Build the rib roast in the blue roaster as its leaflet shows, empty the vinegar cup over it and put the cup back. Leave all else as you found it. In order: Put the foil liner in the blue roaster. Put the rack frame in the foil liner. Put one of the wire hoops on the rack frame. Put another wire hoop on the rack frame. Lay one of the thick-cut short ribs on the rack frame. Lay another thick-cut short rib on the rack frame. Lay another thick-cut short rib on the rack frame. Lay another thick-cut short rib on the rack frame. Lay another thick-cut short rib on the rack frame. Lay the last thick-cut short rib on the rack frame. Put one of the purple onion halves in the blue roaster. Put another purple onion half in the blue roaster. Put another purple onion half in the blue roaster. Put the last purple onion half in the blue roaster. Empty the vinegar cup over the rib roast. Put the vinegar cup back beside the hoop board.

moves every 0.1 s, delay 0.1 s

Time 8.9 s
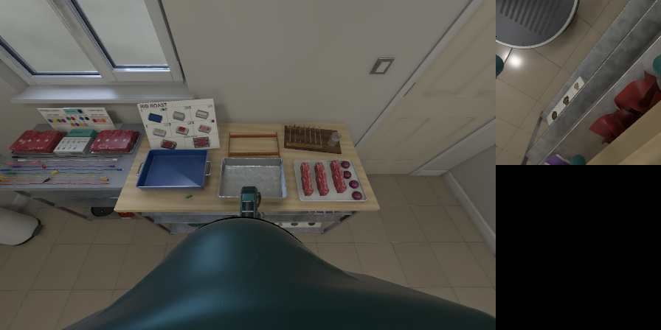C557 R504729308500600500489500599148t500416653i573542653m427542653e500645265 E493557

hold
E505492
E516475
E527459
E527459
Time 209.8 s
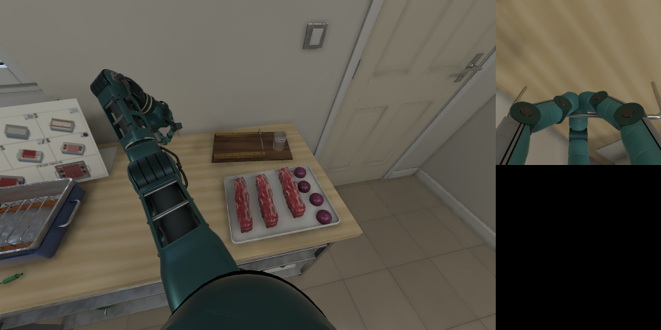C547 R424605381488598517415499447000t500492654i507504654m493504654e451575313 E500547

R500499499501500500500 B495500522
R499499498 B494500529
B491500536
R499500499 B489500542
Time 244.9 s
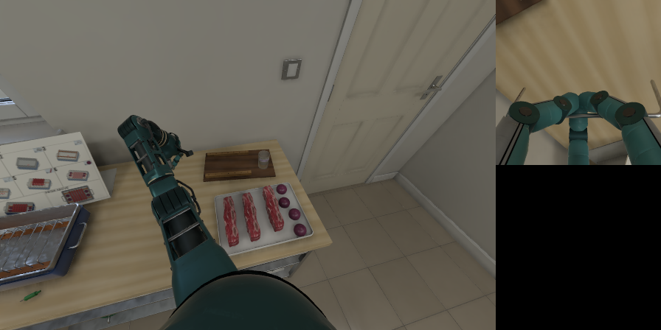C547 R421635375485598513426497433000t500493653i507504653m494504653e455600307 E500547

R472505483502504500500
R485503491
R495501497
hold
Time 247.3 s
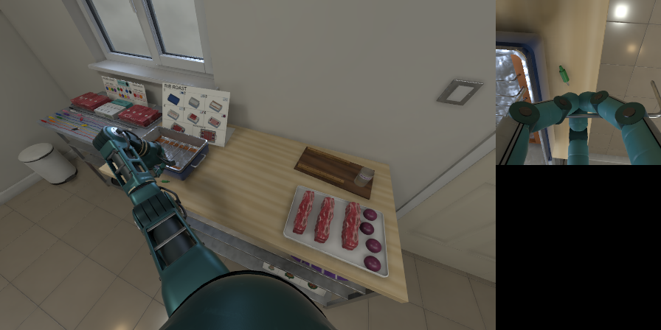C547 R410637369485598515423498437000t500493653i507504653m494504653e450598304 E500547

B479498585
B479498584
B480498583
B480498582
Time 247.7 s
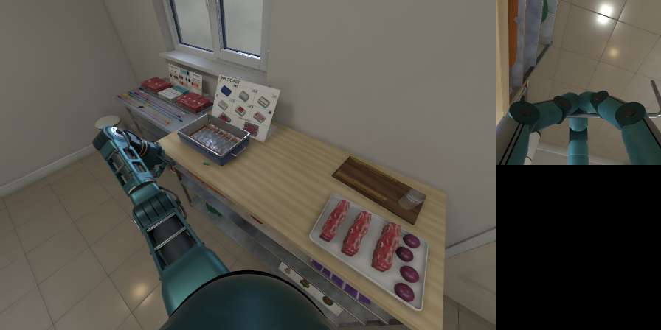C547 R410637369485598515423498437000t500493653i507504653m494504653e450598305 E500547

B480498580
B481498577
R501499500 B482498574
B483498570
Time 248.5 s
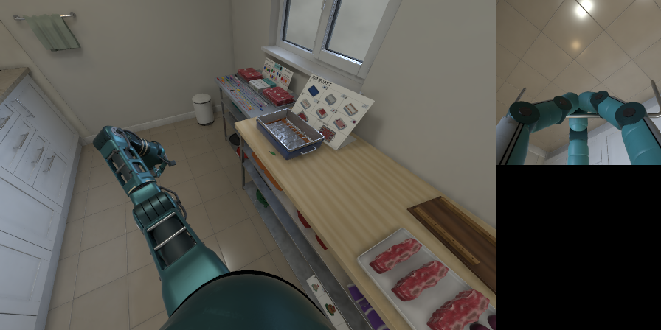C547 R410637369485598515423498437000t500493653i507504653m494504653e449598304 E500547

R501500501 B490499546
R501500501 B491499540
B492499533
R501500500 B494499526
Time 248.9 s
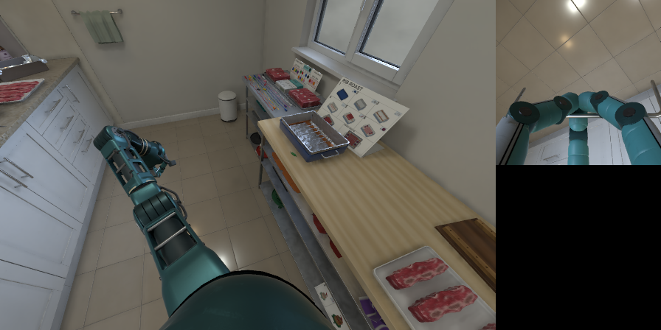C547 R410637369485598516423498437000t500493653i507504653m494504653e448598302 E500547

B496499519
R501500501 B497499512
R502500502
hold
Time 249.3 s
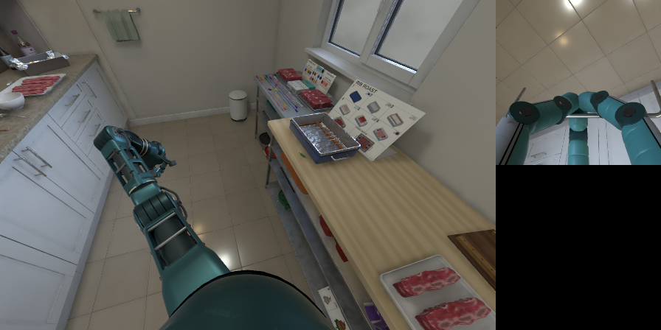C547 R411637369485598515423498437000t500493653i507504653m494504653e448598302 E500547

hold
hold
hold
B503500500
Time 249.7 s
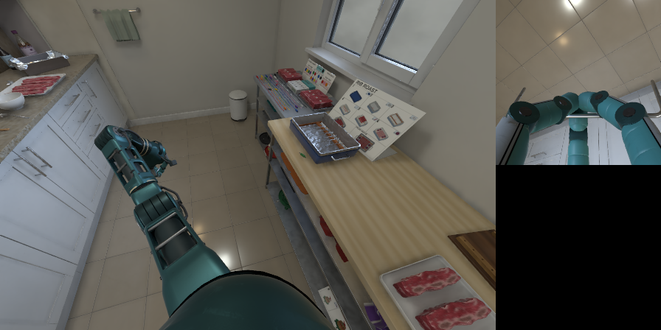C547 R411637370485598515423498437000t500493653i507504653m494504653e448598302 E500547

B510500501
B521500504
B533500508
B544501513
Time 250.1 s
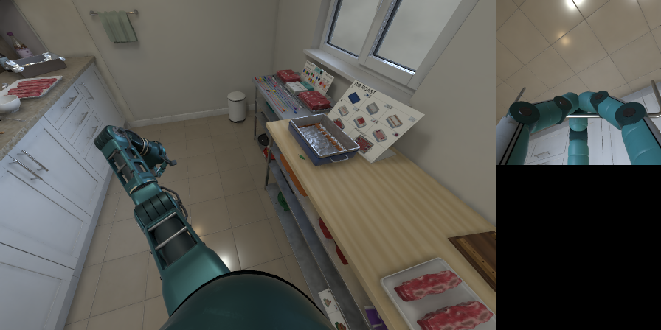C547 R411636370485598516423499437000t500493653i507504653m494504653e448598302 E500547

B553501514
B559502514
B563502513
B566502512
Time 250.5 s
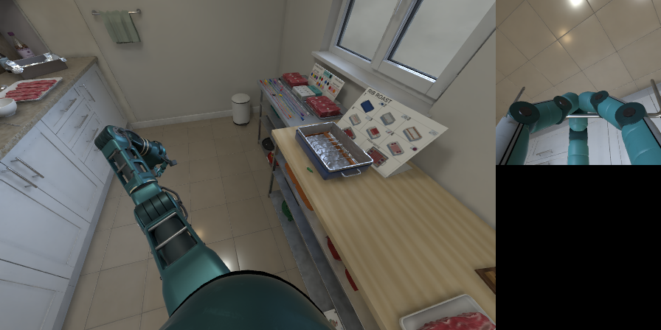C547 R411637370485598515423498437000t500493653i507504653m494504653e449598299 E500547

B567502510
B566502510
B561502509
B555502507
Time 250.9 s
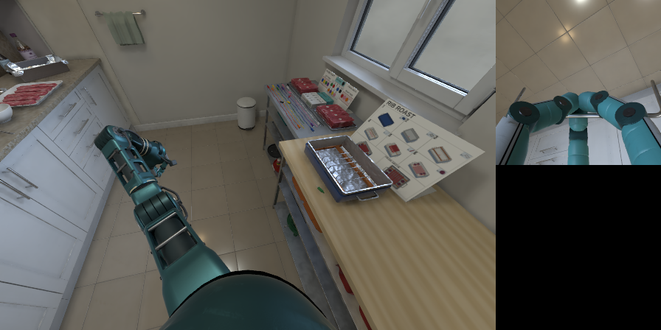C547 R411637369485598515423498437000t500493653i507504653m494504653e448598299 E500547

B547501504
B538501502
B528501502
B516501501
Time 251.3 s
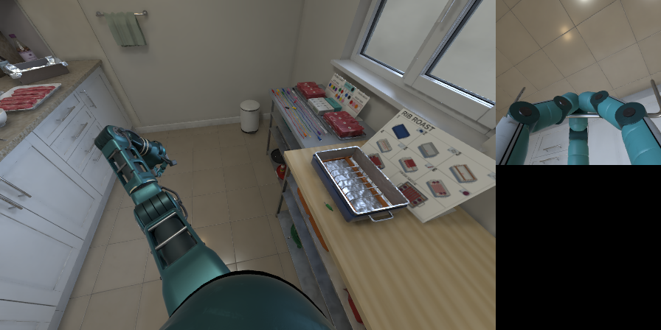C547 R411637369485598515423498437000t500493653i507504653m494504653e448598302 E500547

B506501497
B501501492
B502501485
B505501476
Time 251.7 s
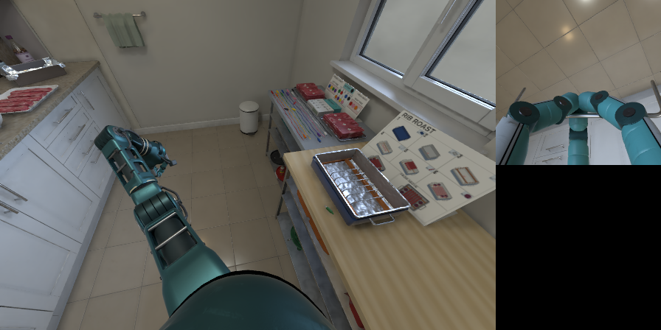C547 R411636370485598516423498437000t500493653i507504653m494504653e448598302 E500547

R502501503 B508501467
B510501458
B511501450
B513500443
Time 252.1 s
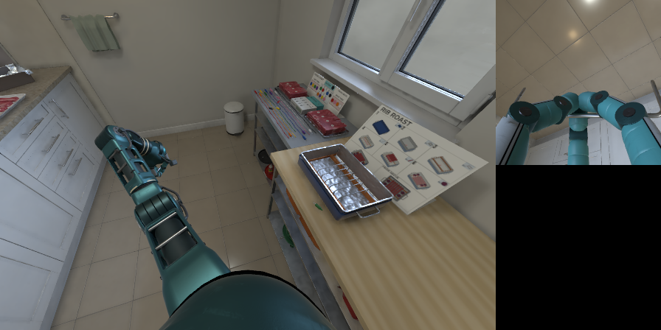C547 R411637370485598515423498437000t500493653i507504653m494504653e447598300 E500547

R501499500 B514500436
B516500430
B517500424
B518500419
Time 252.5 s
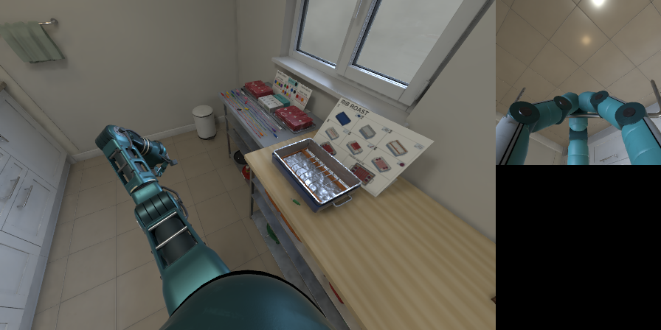C547 R411637370485598515423498437000t500493653i507504653m494504653e447598300 E500547

R501500500 B519499415
B519499412
B520499410
R501500500 B520499410
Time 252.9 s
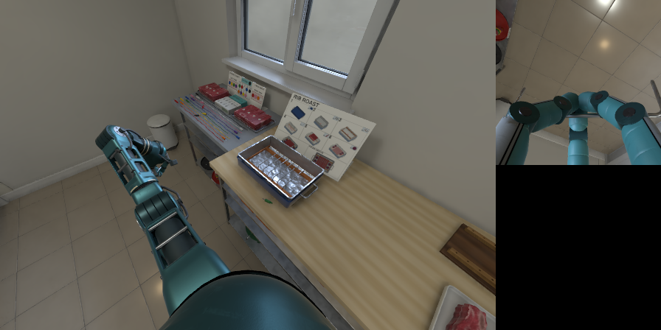C547 R411637370485598515423498437000t500493653i507504653m494504653e446598300 E500547

B520499411
B519499412
B519499415
B518499419
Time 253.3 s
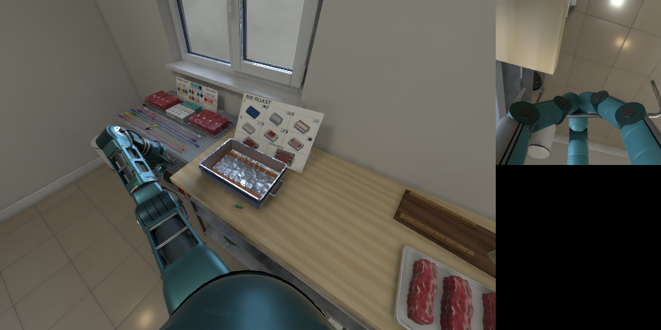C547 R412637370485598515423498437000t500493653i507504653m494504653e446598300 E500547

B517499423
B516499428
B514499436
R500499499 B513499443
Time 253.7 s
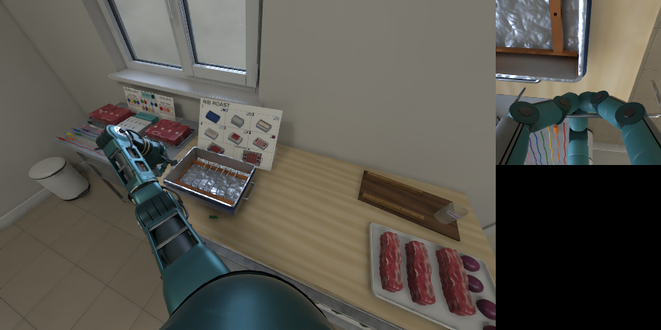C547 R412637370485598515423498437000t500493653i507504653m494504653e447598300 E500547

B511499451
R499499499 B509499460
R499500499 B507500470
B506500479
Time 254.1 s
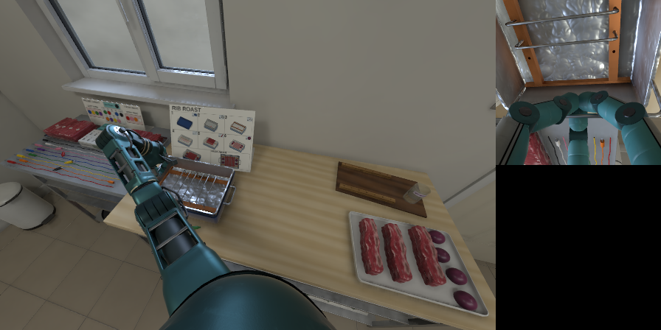C547 R411637370485598515423498437000t500493653i507504653m494504653e448598302 E500547

R499500499 B504500488
R498499499
R499499499
hold
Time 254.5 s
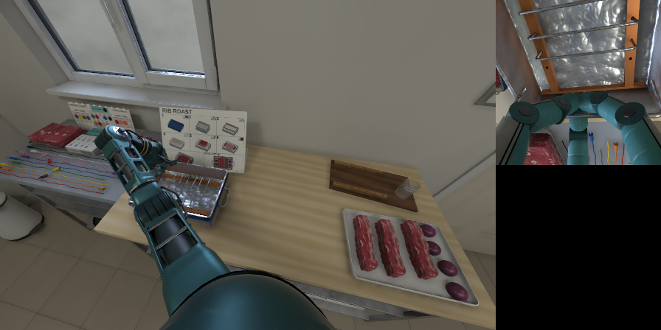C547 R411637370485598515423498436000t500493653i507504653m494504653e448598302 E500547

hold
hold
hold
R498512501500500501500 B500500500
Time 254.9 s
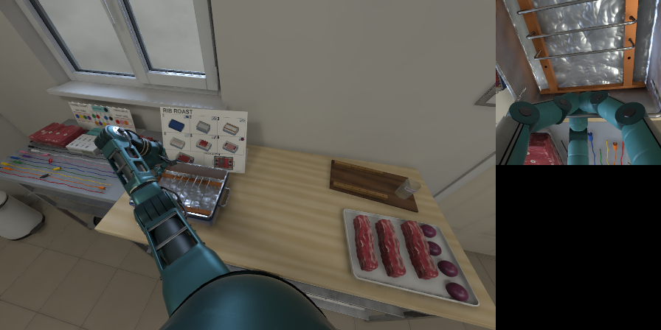C547 R411637370485598515423498437000t500493653i507504653m494504653e448598302 E500547

R497525501501500502500
R496533502501500503500
R495534503501500504500
R496530503501500504500i492495495m508496496
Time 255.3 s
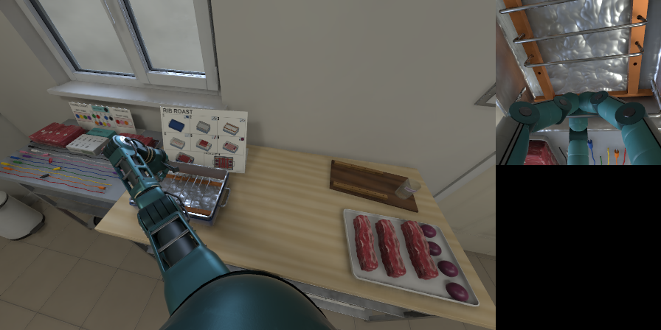C547 R409647371482597516423496436000t500493653i507504653m494504653e449601301 E500547

R497523502t500507497i491495495
R498513501m508495495
R499504500
hold
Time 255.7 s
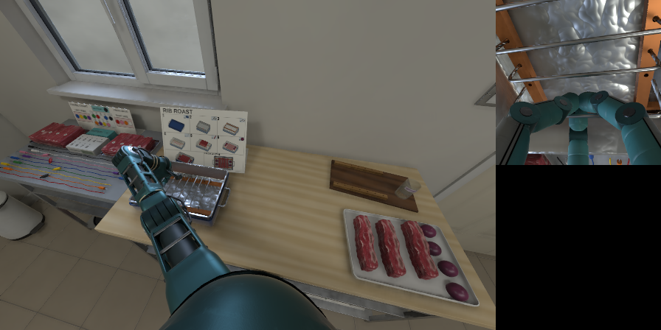C547 R408656371479596517423495437000t500493653i507504653m494504653e450603301 E500547

R500499499500500501500t500505497i493496496m506496497
Rm505497497
R501500500t500504498
hold
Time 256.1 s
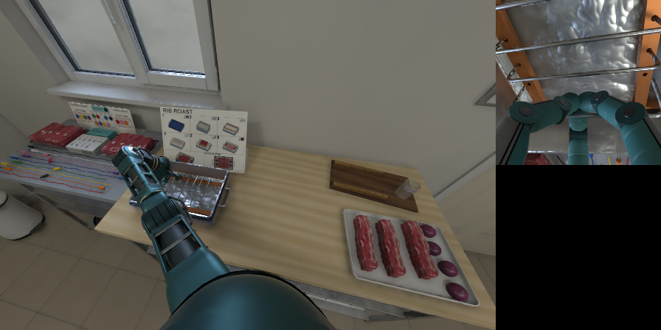C547 R408656371479596517423494437000t500493653i507504653m494504653e450604301 E500547

R500502499503501499500
R499503498505503499500
R498504497505503499500
R499504498504502499500
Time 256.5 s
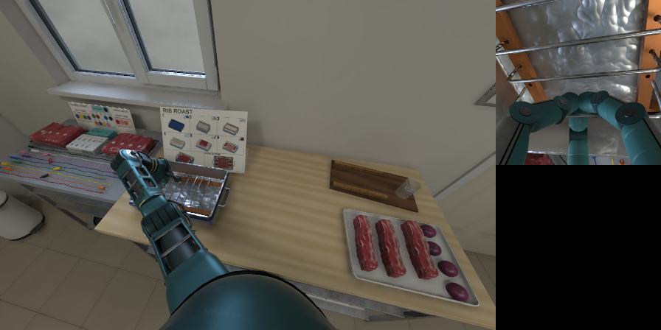C547 R408656371480596522421498438000t500493653i507504653m493504653e450606299 E500547

R499502499503501499500
R500501500
hold
hold
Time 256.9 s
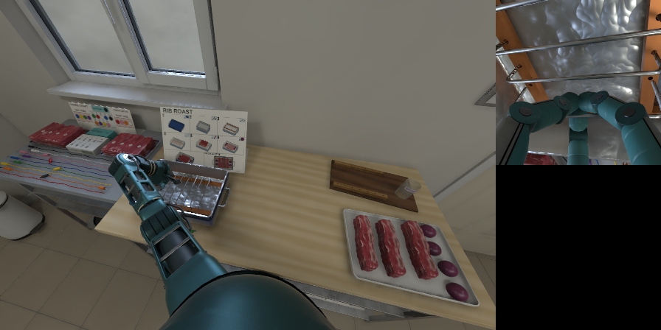C547 R408657370481595525421501439000t500493653i507504653m493504653e450608297 E500547

R500499500500502500500
R499499499500503500500
R499499499500502500500m506496497
Rt500505497
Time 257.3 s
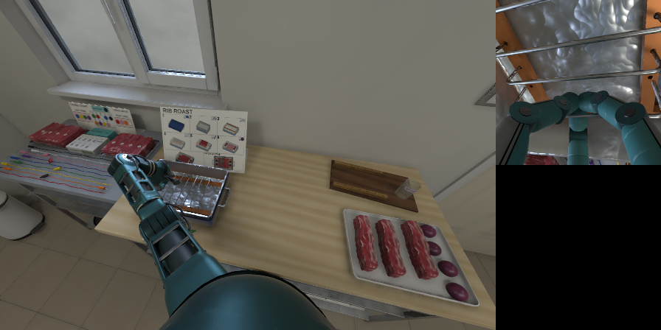C547 R408657370482595526419501441000t500493653i507504653m493504653e449607297 E500547

R500499500
hold
hold
hold
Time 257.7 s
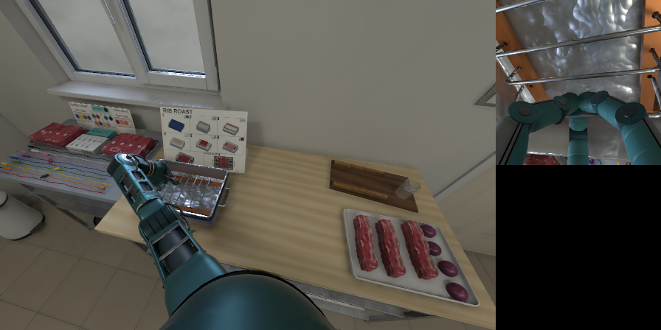C547 R407657370482595526419501442000t500493653i507504653m494504653e449607297 E500547

R498500501499498500500
R496501502499497500500
hold
R499500500500499500500
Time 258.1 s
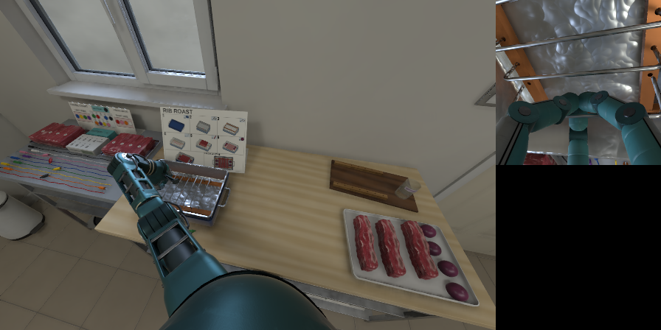C547 R407657371482595525420500440000t500493653i507504653m494504653e449605298 E500547

hold
hold
R500500499500502500500
R499500498500503500500
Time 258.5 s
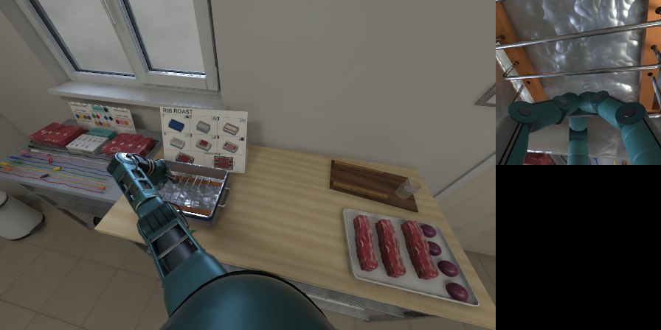C547 R406657371481595525420500439000t500493653i507504653m494504653e449605298 E500547

hold
R500499500500501500500
hold
hold
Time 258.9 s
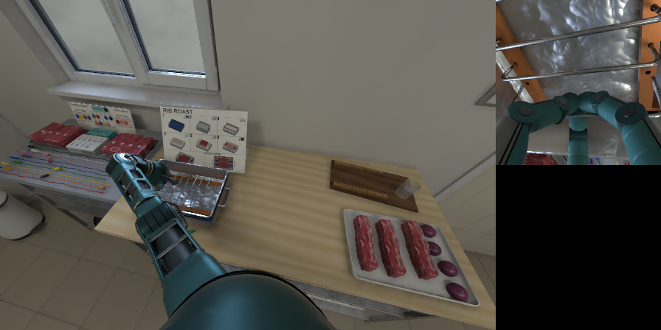C547 R406657370482595525419500442000t500493653i507504653m494504653e448605298 E500547

R501500501500498500500
R501501501500497500500
hold
R501500500
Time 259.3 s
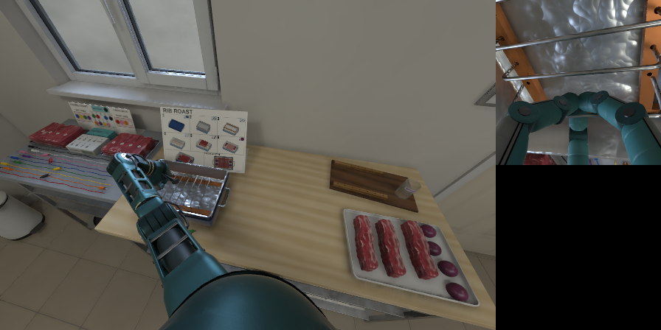C547 R406657371482595525420500440000t500493653i507504653m494504653e449605298 E500547

hold
hold
R499502500500499500500
R499504500
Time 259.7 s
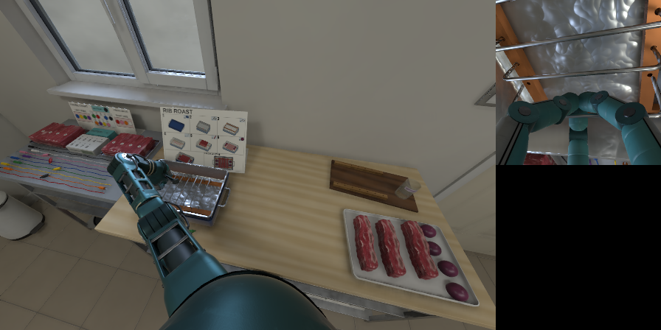C547 R407657371481595525420500439000t500493653i507504653m494504653e449605298 E500547

R499504500
R498503501
R497503501
R497503500
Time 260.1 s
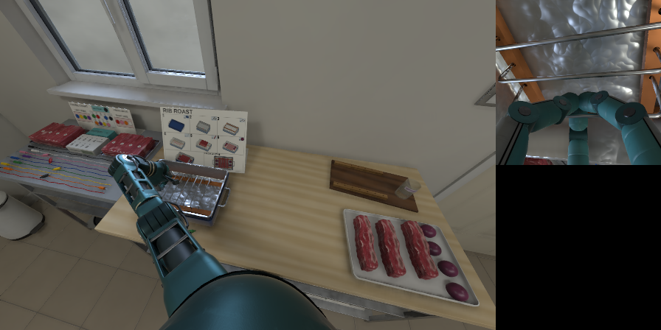C547 R406659371481595524421500439000t500493653i507504653m494504653e448605298 E500547

R498502500
R499502501
R501503500
R502504500m507496496
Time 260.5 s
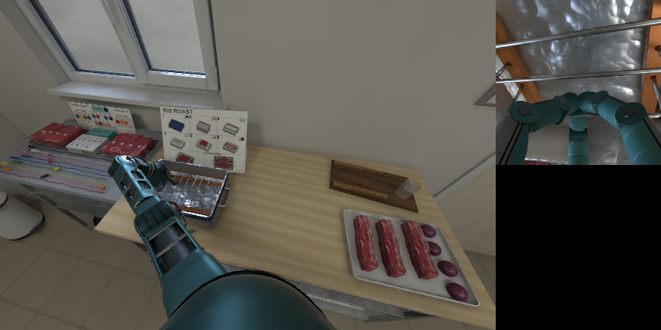C547 R405660371481595524421500439000t500493653i507504653m494504653e448603299 E500547

R503504499t500506498
R504504499
R503504499
R502503500
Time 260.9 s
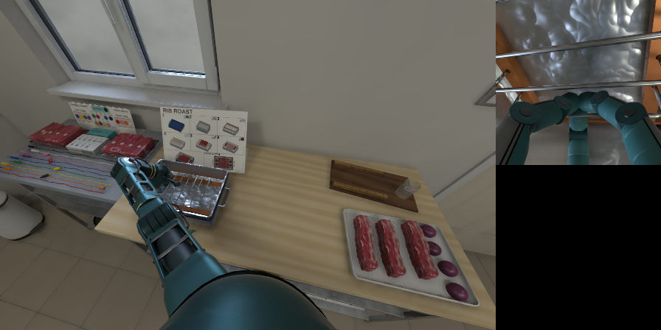C547 R406662371481595524421500439000t500493653i507504653m494504653e449605298 E500547

hold
hold
Ri492495495m508495495
Rt500507496i491495495
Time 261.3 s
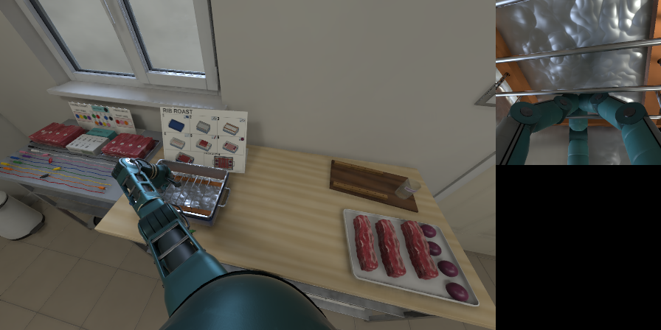C547 R407663371481595524421500439000t500493653i507504653m493504653e449606298 E500547

Rm509495495
Rt500502497i496498496m504498496
Rt500493499i505503499m495503499
Rt500487499i511506499m489506499
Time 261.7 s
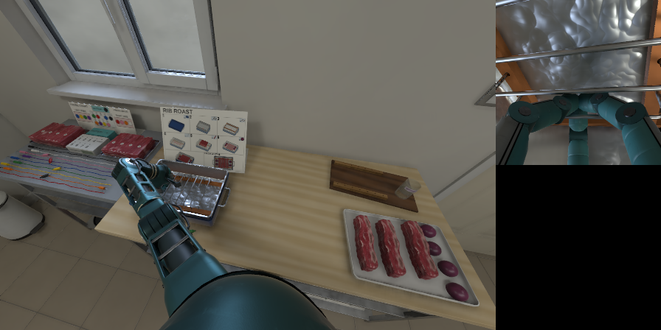C547 R407663371481595524421500439000t500492653i507504653m493504653e449606298 E500547

Rt500487500i511506500m489506500
hold
hold
hold
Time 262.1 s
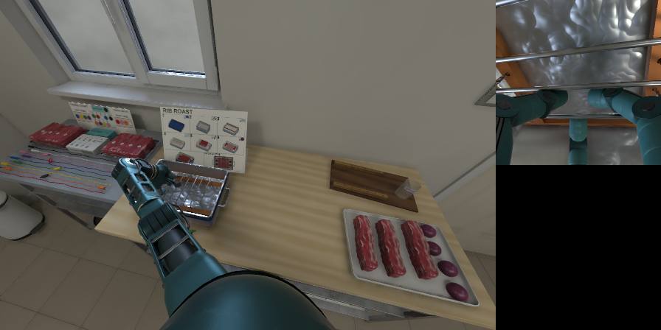C547 R407663371481595524421500439024t500479652i517510652m483510652e449606298 E500547

hold
R500499500
R500498500
R501497500
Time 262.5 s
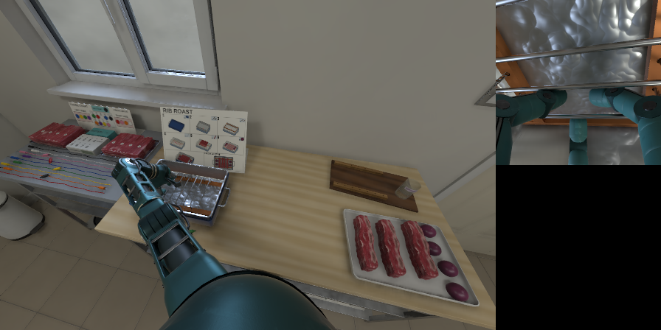C547 R407663371481595524421500439026t500478652i518510652m482510652e449606298 E500547

R501497500
R502497500
R503495499
R504492499
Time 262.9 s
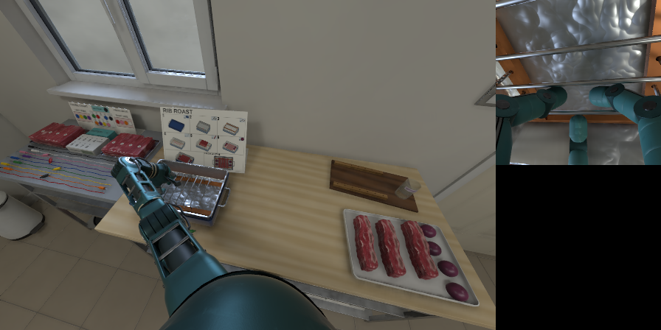C547 R407661371481595524421500439026t500478652i518510652m482510652e449606298 E500547

R503488499
R502481499
R501477500
R500483500
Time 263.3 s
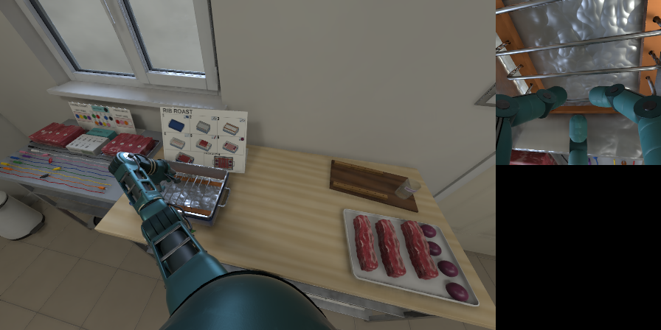C547 R408655370481595524421500439026t500478652i518510652m482510652e450608297 E500547

hold
hold
hold
R508486500502505504500t500494500i506503500m494503500
R519475500504512509500t500489500i511506500m489506500
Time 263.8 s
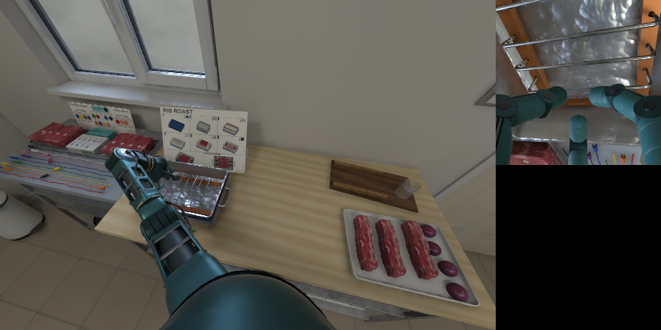C547 R408652370481595524421500439026t500478652i518510652m482510652e450607298 E500547

R535482500507523516500t500484500i515508500m485509500
R548494499509532521500t500483500i516509500m484509500
R554501498510536524500t500482500i516509500m484509500
R555502499511536525500t500484500i515508500m486508500
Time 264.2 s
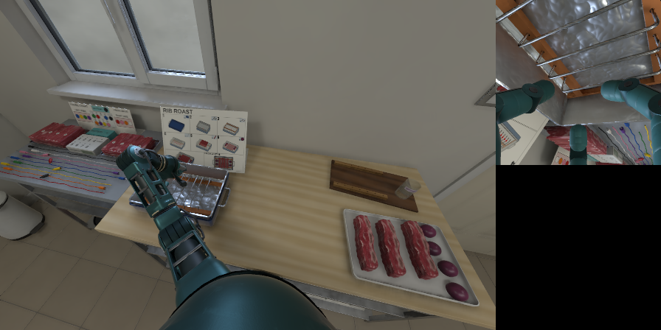C547 R421645371472587541407486465057t500463652i532518652m468518652e459620294 E500547

R555503498512536524500m490506500
R555502496512536523500
R555502495512536523500
R554502495512535522500
